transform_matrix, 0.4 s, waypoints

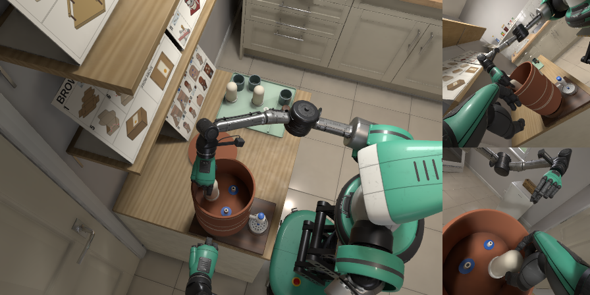R 552 64 335, -1 -1 -100, -17 99 -1, 29, tips 15 16 124, 15 74 125, 7 45 63, -10 42 56, -22 41 51. L 485 298 388, 19 -25 -95, -4 97 -26, 24, tips 15 -27 124, 23 -67 125, 6 -66 125, -10 -40 66, -22 -40 59. Base. Camera 382 484 1556, 13 -42 -90, -96 -29 0
right matrix: -0.986 -0.168 -0.005 0.552 -0.167 0.986 -0.006 0.064 0.006 -0.005 -1.000 0.335; gripper: 0.029; thumb: 0.015 0.016 0.124; index: 0.015 0.074 0.125; middle: 0.007 0.045 0.063; ring: -0.010 0.042 0.056; little: -0.022 0.041 0.051
left matrix: -0.981 -0.037 0.189 0.485 -0.084 0.965 -0.247 0.298 -0.173 -0.258 -0.950 0.388; gripper: 0.024; thumb: 0.015 -0.027 0.124; index: 0.023 -0.067 0.125; middle: 0.006 -0.066 0.125; ring: -0.010 -0.040 0.066; little: -0.022 -0.040 0.059
base: 0.000 0.000 0.000

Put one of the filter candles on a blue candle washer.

right matrix: -0.986 -0.167 -0.005 0.557 -0.167 0.986 -0.007 0.061 0.006 -0.006 -1.000 0.334; gripper: 0.013; thumb: 0.017 0.040 0.119; index: 0.018 0.051 0.119; little: -0.021 0.041 0.051
left thumb: 0.015 -0.028 0.124; little: -0.021 -0.040 0.059
